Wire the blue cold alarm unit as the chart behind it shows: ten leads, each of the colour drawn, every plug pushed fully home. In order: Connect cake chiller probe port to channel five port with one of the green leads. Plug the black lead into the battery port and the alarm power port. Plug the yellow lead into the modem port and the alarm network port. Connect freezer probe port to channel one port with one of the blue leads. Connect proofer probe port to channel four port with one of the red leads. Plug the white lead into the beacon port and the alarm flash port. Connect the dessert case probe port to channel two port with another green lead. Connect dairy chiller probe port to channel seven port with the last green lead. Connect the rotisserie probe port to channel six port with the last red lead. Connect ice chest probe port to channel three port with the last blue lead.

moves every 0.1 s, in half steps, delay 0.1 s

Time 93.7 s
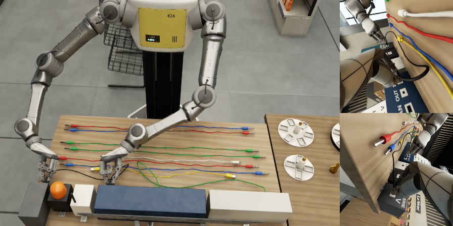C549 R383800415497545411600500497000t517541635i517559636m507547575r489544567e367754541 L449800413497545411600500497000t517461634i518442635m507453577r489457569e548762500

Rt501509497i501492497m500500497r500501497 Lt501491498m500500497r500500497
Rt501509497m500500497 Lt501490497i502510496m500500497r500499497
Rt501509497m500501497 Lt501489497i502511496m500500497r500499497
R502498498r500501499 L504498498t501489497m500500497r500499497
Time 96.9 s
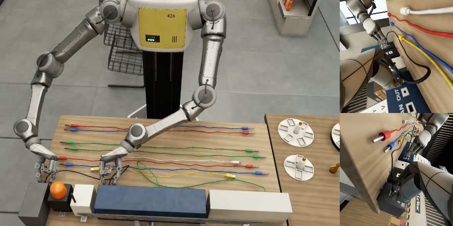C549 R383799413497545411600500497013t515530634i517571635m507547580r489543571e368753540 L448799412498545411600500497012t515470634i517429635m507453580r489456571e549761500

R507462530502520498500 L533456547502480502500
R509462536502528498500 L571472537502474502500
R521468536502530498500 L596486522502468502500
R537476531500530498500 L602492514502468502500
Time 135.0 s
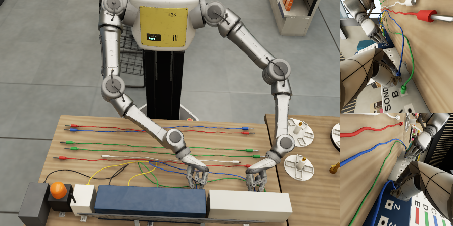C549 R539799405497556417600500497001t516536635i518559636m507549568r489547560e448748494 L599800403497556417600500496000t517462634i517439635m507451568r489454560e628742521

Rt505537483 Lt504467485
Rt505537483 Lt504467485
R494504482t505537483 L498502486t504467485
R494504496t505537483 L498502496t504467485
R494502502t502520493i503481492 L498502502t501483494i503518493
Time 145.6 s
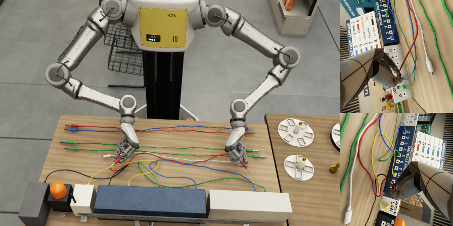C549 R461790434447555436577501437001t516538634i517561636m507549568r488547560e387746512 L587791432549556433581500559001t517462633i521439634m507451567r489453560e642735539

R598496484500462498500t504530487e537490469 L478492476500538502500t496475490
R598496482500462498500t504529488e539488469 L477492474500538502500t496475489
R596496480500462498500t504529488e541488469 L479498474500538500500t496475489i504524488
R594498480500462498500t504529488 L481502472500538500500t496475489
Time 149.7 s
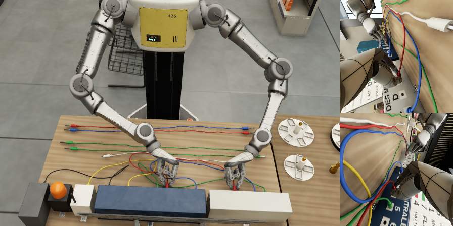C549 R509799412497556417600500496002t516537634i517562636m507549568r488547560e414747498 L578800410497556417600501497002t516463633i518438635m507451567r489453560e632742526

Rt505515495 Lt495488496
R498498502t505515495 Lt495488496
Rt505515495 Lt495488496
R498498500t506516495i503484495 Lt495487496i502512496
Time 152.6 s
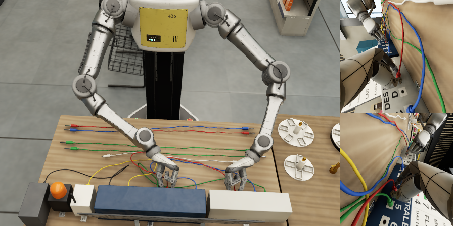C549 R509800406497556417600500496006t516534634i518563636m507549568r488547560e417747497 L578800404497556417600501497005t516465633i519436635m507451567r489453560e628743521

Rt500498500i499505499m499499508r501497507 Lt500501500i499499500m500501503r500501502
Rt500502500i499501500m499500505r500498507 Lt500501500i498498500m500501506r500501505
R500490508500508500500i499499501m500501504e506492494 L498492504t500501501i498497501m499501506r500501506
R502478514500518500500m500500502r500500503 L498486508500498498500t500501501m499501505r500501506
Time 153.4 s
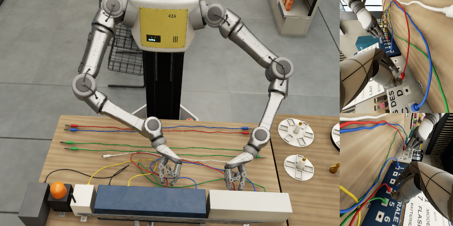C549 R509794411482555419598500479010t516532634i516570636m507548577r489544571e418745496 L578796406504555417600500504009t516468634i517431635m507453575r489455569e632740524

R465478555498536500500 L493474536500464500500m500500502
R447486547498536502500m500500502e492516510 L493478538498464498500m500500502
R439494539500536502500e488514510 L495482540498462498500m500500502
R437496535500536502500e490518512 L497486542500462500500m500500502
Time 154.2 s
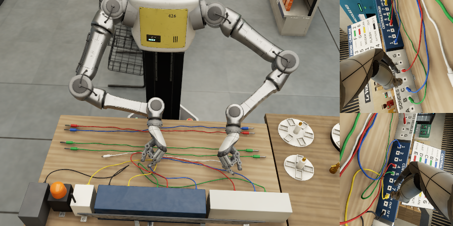C549 R485788431442555440572500430010t516532634i516569636m507547581r489544571e412752501 L579789424550555433580500559009t516468634i517431635m507453580r489457571e637733528

R433500529498536502500e494518514 L501500540500462498500
R431502529498536502500 L501500540500462498500
R431502529500536502500 L503502540500460498500
R431504529500536502500 L503504538500460498500
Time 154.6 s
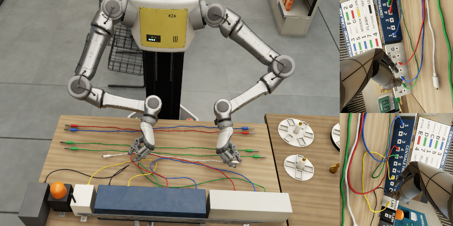C549 R470789438428554457551500414010t516532634i516569636m507547581r489544571e410756505 L581789434567555449560500580009t516468634i517431635m507453580r489457571e634738526

R431504527498538502500 L503506536500462498500
R431506527498536502500e490514514 L503510536500462498500
R431510527500528502500e476508518 L503520532500462496500
R431514527500518502500e464508525 L500528524498460496500
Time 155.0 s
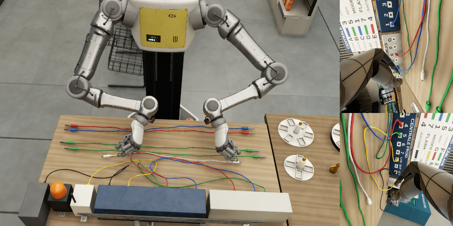C549 R455790445419553476528499404010t516532634i516569636m507547581r489544571e407760509 L583791442578554470535500593009t516468634i517431635m507453580r489457571e628747524

R439522525500510502500e461508529 L498532512498460498500
R452532523e467510527 L496532502500464498500
R472536515e480510520 L498528498500472498500
R488536506 L498522498500480500500
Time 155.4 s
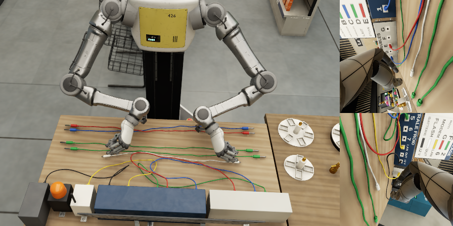C549 R444795450417553481522500402010t516532634i516569636m507547581r489544571e399762515 L583797446584553490511500599009t516468634i517431635m507453580r489457571e617756520

R498526502 L500514500500490500500
R500516502 L500508502
L500504502
hold
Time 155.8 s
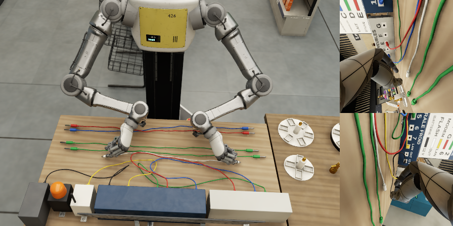C549 R442801450417553482522500402010t516532634i516569636m507547581r489544571e398764517 L583801445585553498502500600009t516468634i517431635m507453580r489457571e613760519

R500498502
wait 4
L502498502
hold
hold
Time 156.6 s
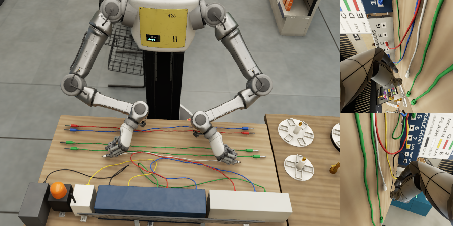C549 R442801451417553482522500402010t516532634i516569636m507547581r489544571e398764517 L583801445585553498502500600009t516468634i517431635m507453580r489457571e613760519

hold
R500514504498504508500 L498512504500502490500
R502530506496506516500 L496528506500506482500
R504534504496504512500 L496534504500504486500e486508494
R502530502 L500530502
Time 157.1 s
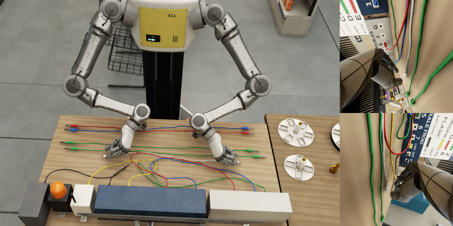C549 R442804451414548483519500402010t516532634i516569636m507547581r489544571e402766517 L583804446588547496504500600009t516468634i517431635m507453580r489457571e612761519

R500524502 L500520502
R498518504500500500500 L498514502
L498508502
R498502502
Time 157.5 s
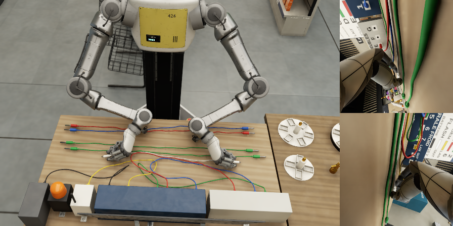C549 R443810451413546483519500402010t516532634i516570636m507547581r489544571e404768518 L583810446589545496504500600009t516468634i517431635m507453580r489457571e610763519

Lt500501500
Ri500496499 Lt500498500
Rt501504501i501493500 Lt501495500i500503500
hold
Rt501505500i501493500 Lt501494500i500504501
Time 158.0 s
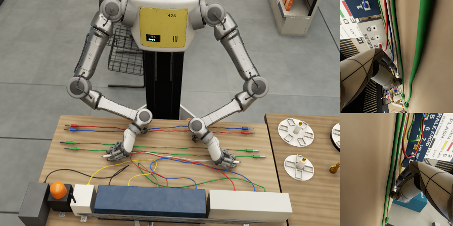C549 R443810451413545483519499402010t516532634i516569636m507547581r489544571e404768518 L583810446589545496504500600009t516467635i516431635m507453580r489457571e610763519

Rt501508499i501491499 Lt501493499i500504500
Ri501491499 Lt502492499i501506500
Rt501507500i501490499 Lt501492499i501507499
Rt501505499i501495499 Lt501492499i501507499
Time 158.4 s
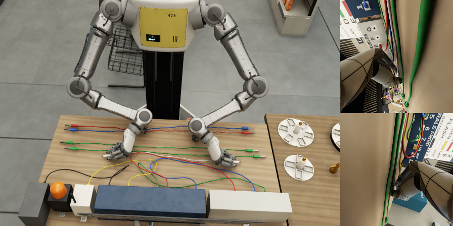C549 R443810451412545483519499402003t516536635i517563637m507547581r489544571e404768518 L583810446589545496504500600005t516465635i517434636m507453580r489457571e610763519

Rt501510497i502489496m500500499 Lt501492499i501507499
Rt502517494i503482493m500500496r500500497 Lt501493498i501505499
Rt502523491i504476490 Lt502485495i502512496m500500498r500499498
Rt502522492m500500497r500500497 Lt502478492i503519492m500500496r500500497
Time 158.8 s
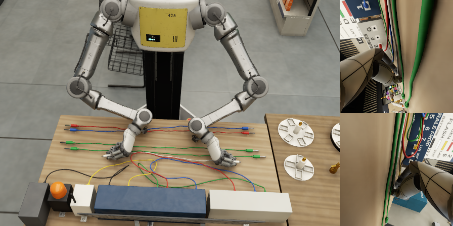C549 R443809451412545483519499402000t516538635i517561636m507548579r489544570e404768518 L583810446589545496504500600001t516463636i517438636m507453580r489457571e610763519

Rt502521492m500500497r500500497 Lt503477491i504520491r500500497
Rt502521492i502476490m500500497r500500497 Lt503476491i504521491m500500497r500500497
Rt502521492m500500497r500500497 Lt503477492i504520492m500500497r500500497
Rt502521492m500500497r500501497 Lt503478492m500500497r500500497
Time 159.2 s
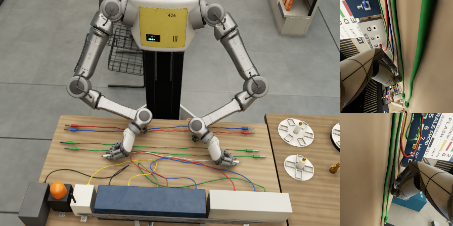C549 R442809451412545483518499402000t517539634i519561637m507548575r489544566e404768518 L583809446589545496504501600000t517461635i518439636m507453576r489457567e610763519

Rt502521492m500500497r500501497 Lt503477492m500500497r500499497
Rt502521492m500500497r500501497 L496510502502502502500t502477491m500500497r500499497
Rt501521492m500500497r500501498 L496508502t503477491m500500497r500499497
R500498502t501521492m500500497 L498498502t503477491i500520491m500500497
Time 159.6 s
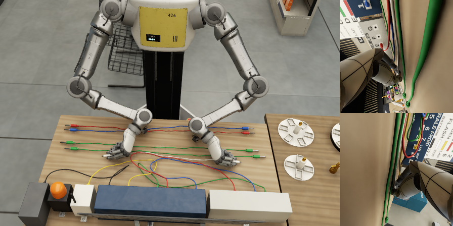C549 R443809451412545483519499402000t517539634i517561636m507548571r489545562e404768518 L583809446589544496504501600000t517461635i521439636m507453572r489456563e610762519

R500490502t501521492m500501498r500502499 L498480502502502502500t503478491m500499497r500499498
R498476502t501521492e494486490 L496450504502508502500t502478492
R498462504t499515495i503482493m500501499 L490428504500516502500t501484495i498515494m500499499r500498499
R500454504t499510497i503487496 L458438501500526500500t501486496i498513495
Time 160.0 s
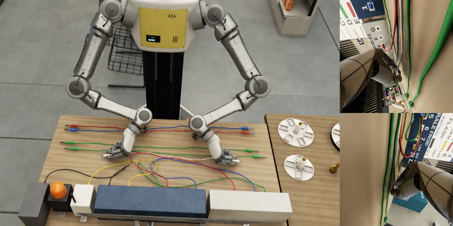C549 R443808451413546483519500402000t517539635i517560636m507549568r489547560e403767517 L583804445589545493507500600000t517460635i522439636m507452568r489455561e612760519

R500452502500498500500t499511497 L422460494500532498500t502484494i500515494e485482472
R490456496500492500500t498511497i502487496 L402476486500532500500t502485495i502513495e469490467
R480462490500484500500t498512496 L398484484500532500500t501487496i501511496e463496469
R472472485500476500500t498512496i501488496 L398488488500534500500t501488497e463498471
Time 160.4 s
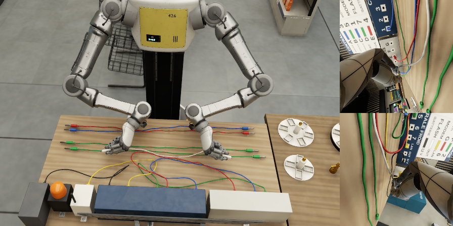C549 R443799451413546482520500402001t516537635i519560637m507549568r489547560e399763516 L571795444586545476526500597000t517461635i518439636m507452568r489453560e611756514

R464478481500472500500t498513496 L400488488500534500500t501486496i502513496e465498471
R460482479500468500500t498513496i502487495 L402490488500534500500t501484495i503515495e463496471
R460488479500468500500t498515495i502485494 L404492486500534500500t501482494i503517494e463492473
R460490479498468500500t498517494i503483493 L402494486500534502500t501480493i503519492e463492475
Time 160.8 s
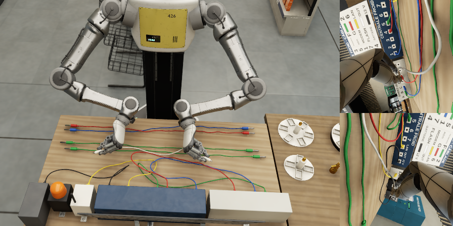C549 R435793445419546464541500409001t516537635i518560636m507549567r489547560e386754518 L546792439576545453552500585000t517461635i518439636m507452568r489453560e603755508

R460492479498468500500t498520493i503481492 L404494486500534502500t501478492i503521491e463492475
R458492477500468500500t499521492i504479491 L404494486500536502500t500477491e463490475
R459492475500466500500t498523491i504477490 L404494486500536502500t500477491e463488475
R460494477500466498500t498523492 L404494484500534500500t500478491e461486475
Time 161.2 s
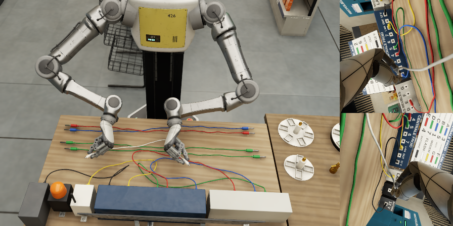C549 R427791439430545445561500421001t516537635i517559636m507549568r489547560e372743525 L523791435562545436572500569000t517461635i523439636m507452568r489453560e595754502

R458494477500468498500t498522492 L406494484500534500500t500478492e461486475
R457494475500468500500t498522492i502478491 L406494484500536502500t501478492e462484477
R459496475500466500500t498522492 L406496482500536502500t501478492e462484479
R459496473500466498500t498522492 L408496482500534502500t501478492e458482479
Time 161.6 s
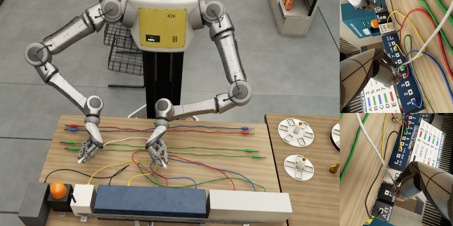C549 R419790434443545431577500436000t516538634i520559636m507549567r489547560e362732533 L503790431546545423586499551000t517460635i523439636m507452568r489453560e585751497

R459496473500466498500t498522492 L406496482500534502500t501478492e456482479
R463496471500466500500t498522492 L406496480500536502500t501478492e454484481
R467500469500466500500t497522492 L410496478502536502500t501478492e454484483
R473508471502468500500t497522492 L422496478502534502500t502478492e458484485
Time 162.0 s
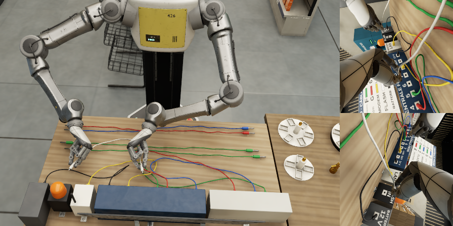C549 R411789426465545418592499460000t516538635i518560636m507549567r489547560e357730540 L478789426522544413597499524000t517460635i523439636m507452568r489453560e575747492

R470516477502474502500t497522492 L432498479500532502500t502478492e462488489
R476516480500474500500t497522492 L447502475500526502500t502478492
R488514484500470498500t497522492 L461506473500518502500t502478492
R496510488500474500500t497522492 L479508474500512500500t502478492
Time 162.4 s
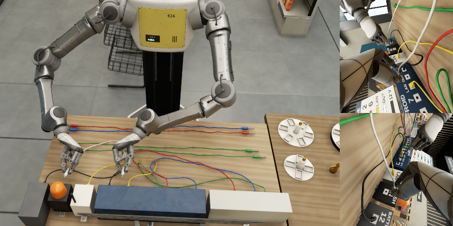C549 R406792420484546412598500482000t516538635i518560636m507549567r489547560e364754548 L461790421502545411600500502000t517460635i523439636m507452568r489453560e567744490

R500504492498482500500t497521492 L496508480t502478492
R502498496498490500500t496515495i502484494 L504502490t502479492i498520491
R504496500t497511497i501489496 Lt502485495i497514494
Rt497512496 L502496502500500502500t501489497i496510496
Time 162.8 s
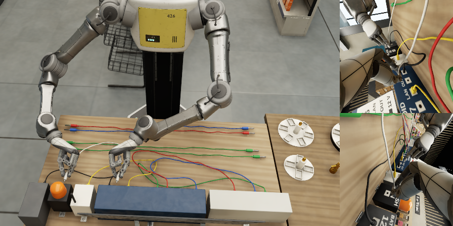C549 R405794418497545411600500497001t516538635i518560636m507549567r489547560e370760546 L458792417497545411600499497000t517460635i523439636m507452568r489453560e563745490

Rt497513496 Lt501489497
Rt497513496
Rt497512496 Lt501488496
Rt497512496 L502498502
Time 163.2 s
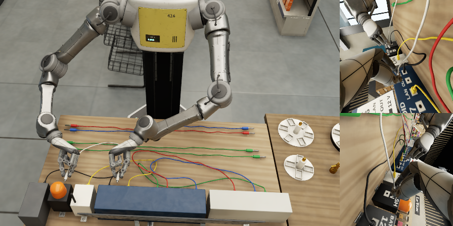C549 R405794418497545411600500497001t516537635i518560636m507549567r489547560e370760546 L458791416497545411600500497000t516461635i518439636m507452568r489453560e563745490

R504496502t497512496 L504498502t501488496
R506496502t497513496 Lt500488496
Rt497513496 Lt500488496
Rt497513496 Lt500488496
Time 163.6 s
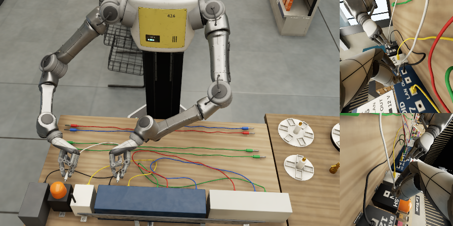C549 R405794418497545411600500497001t516537635i518560636m507549567r489547560e370760546 L458792416497545411600500497000t517461635i518438636m507452568r489453560e564746490

Rt497513496 Lt500488496
R500500500t497515495i502486495 L502504500t500486496i502514495
R500514494t498517495i503483494 L504522492t499483495i502516494
R502524488t498518494 L504538486t499483495
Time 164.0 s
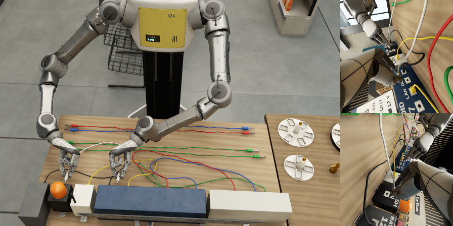C549 R405794417497545411600500497001t516537635i518560636m507549567r489547560e370760546 L458793416497545411600500497000t517461635i518439636m507452568r489453560e563746490

R502524486t497518494 L502534484t499483494
R502518486t497517494 L502520486t499483494i503517494
R502506486t497517494 L504510488t498483494
R502498488t497517494 L504500488t498484495
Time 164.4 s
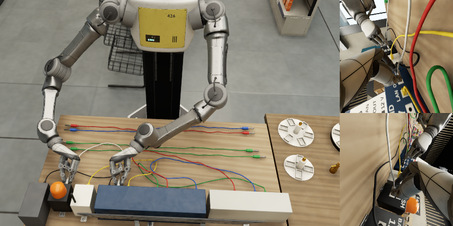C549 R405800414498545411600500497000t516538634i520560637m507549567r489547560e374763543 L458800412497545411600500497000t517461635i517439636m507452568r489453560e560752493

R502498490t497517494 L502496490t498484494
R502498494t497517494 L500496492t498484494
R502496494t497517494 L502498494t497483494
R502496494t497516494 L504498494t497482494i503517493
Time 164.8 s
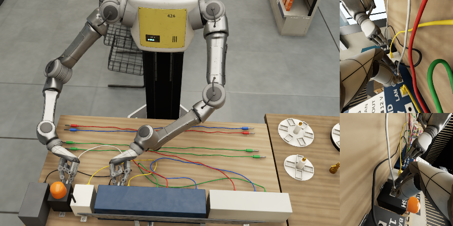C549 R405800412497545411600500497000t516538634i520560637m507549567r489547560e376764540 L458800410497545411600500497000t517461635i517439636m507452568r489453560e558753494

Rt497518493i500481492 Lt497479493i503520492
R502498498t498521492i501478490 Lt498476491i504523490
Rt498525491i503474489 Lt498472489i505525488
Rt499528489i505471487 Lt498470487i505528486
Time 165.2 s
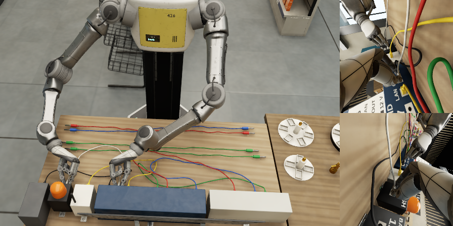C549 R405800411497545411600500497000t516538634i517560636m507549567r489547560e376763539 L458800409497545411600500497000t516461635i517440636m507452568r489453560e558753494

R502498498500500504500t500533486i506467483 L502496498500500496500t499466485i506531484
R502496494500500516500t500533485 L500496494500500484500t499466485
R502494492500500520500t499533486 L502496490500500480500t498467485
R500496490500500500500t499532486 L504494486500498500500t498467485
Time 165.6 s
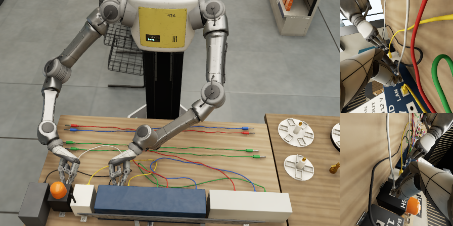C549 R406800411495545411600505497000t516538634i518559636m507549567r489547560e375762539 L458800409499545411600495496000t517461635i518440635m507452568r489453560e557749492

R498498490500502482500t499532486 L508498486500498518500t498467485
R500498494500502486500t499532486 L508500492500500514500t497467485
R500498498t499522492i503478491 L506500496t497478492i503521491
Rt500505498i501495498 Lt499495498i501505498
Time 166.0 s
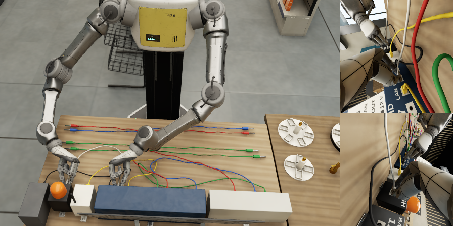C549 R405799411497546411600500497000t516538634i518559636m507549567r489547560e376763538 L458799409497546411600500497000t517461635i518440636m507452568r489453560e557752493

Rt500499500i500501500 Lt500501500i498500500
Li496499500
Rt500499500 L504498498t500501500
Ri500500499 Li499500499
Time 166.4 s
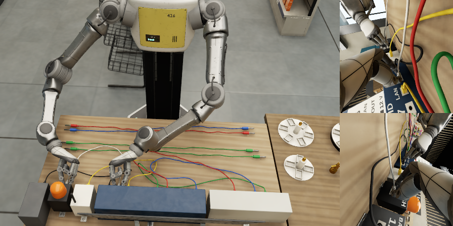C549 R405799410497546411600500497003t516536635i518561637m507549567r489547560e376763538 L458799408497545411600500497002t516463635i518438636m507452568r489453560e557752493

Rt500497500i500503500 Lt499503500i499497499
R502496504t499495500i499508499m500499505r500498504 Lt500504500i499495499m500501504r500502504
Rt499496500i498507499m500500505r500497507 Lt500502500r500503507
Rt500499500i499503499m500499504r500497507 Li499498500m500501508r500503507
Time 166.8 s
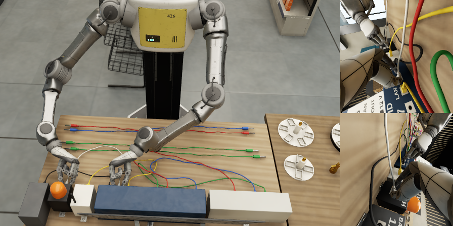C549 R405799410497546411600500496009t515532635i518566636m507548570r489546563e376763538 L458799408497545411600500497007t516466635i517434635m507452570r489455563e557752493

R502498504t500502500i499500500m500498505r500499506 L502498506r500501506e496500500
R502498512t501503500m500498505 L502498514r500500504
R500500518m500500503r500500503 L502500520m500500502
R500500520i500499500m499500502 L502500522m500500502
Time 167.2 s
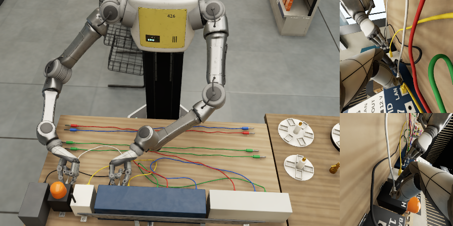C549 R405800411497546411600500496007t516533635i517568636m507546576r489544570e375763539 L459800409497545411600500497007t516466635i517433635m507453577r489456570e558752493

R500498518m499500502 L502500520m500500502r500500501
Rm500500502 Lm500500502
R502498504m500500502 Lm499500502
Rm500501502 L500498502
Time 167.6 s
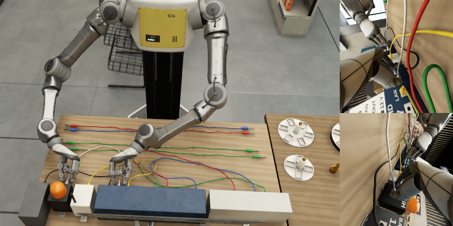C549 R405800414497546411600500496007t516534634i517567636m507547578r489544571e374763542 L459800412497545411600499497007t516466635i517433635m507453579r489456571e560752494

hold
hold
L502494504
Rt500502500i500498500 L502494502t501497499
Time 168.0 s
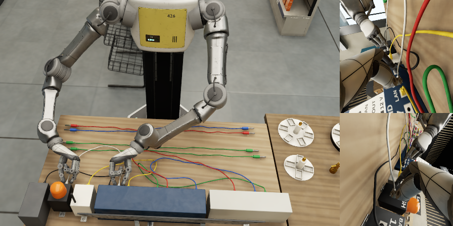C549 R405800414497546411600500496007t516534634i517567636m507547580r489544571e374763542 L458800412497545411600500497007t516466635i517433635m506453580r489456571e560752494

Rt501506500i500495500 Lt501494500i500504501
Li500504500
Rt501505500i501495500 Lt501496500i501505500
Rt501505500i501495500 Lt501495500i501507500
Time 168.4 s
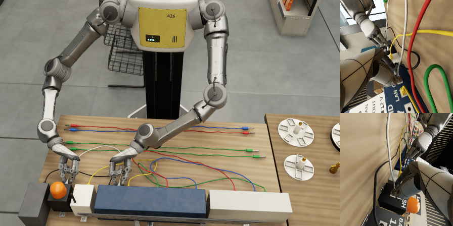C549 R405800414497546411600500496000t517539635i517562636m507547580r489544571e374763542 L458800412497545411600499497000t517461635i517436636m506453580r489456571e560752493

Rt501505500i501495500 Lt500499500
Rt500503499i500497499 Li501506500
Rt501510497i501490497m500500498r500500499 Lt501495498i501505498
Rt502515495i503484495m500500496r500500497 Lt501488496i501510496m501500497r500500498
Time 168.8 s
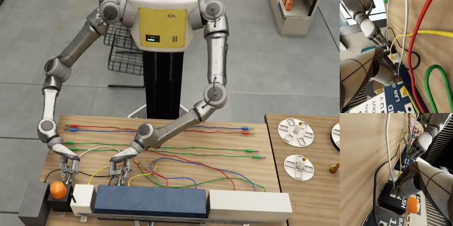C549 R405800414497546411600500496000t517541635i517560636m507547580r489544571e374763542 L458800412497545411600500497000t517461635i518441637m506453580r489456571e560752493

Rt502517494i503483494 Lt502482494i502516493r500500497
Rt502517494m500500497r500500497 Lt502483495m500500496r500500497
Rt502517494m500500497r500500497 Lt502483495i503516494m500500497r500500497
Rt502517494m500500497r500500497 Lt502484494m500500497r500500497
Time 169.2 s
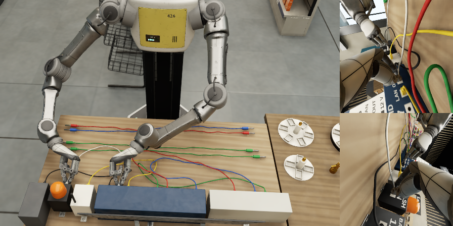C549 R405800414497546411600500496000t517542635i518559636m507547576r489544568e374763542 L458800412497545411600500497000t517459635i517442636m507453576r489456568e560752493

Rt502517494m500500497r500500497 Lt502484494m500500497r500500497
Rt502517494m500500497r500501497 Lt502484494m500500497r500499497
Rt502517494m500500497r500501497 Lt501484495m500500497r500499497
R502496498t502517494m500500497r500501497 L504498498t501484495m500500497r500499497
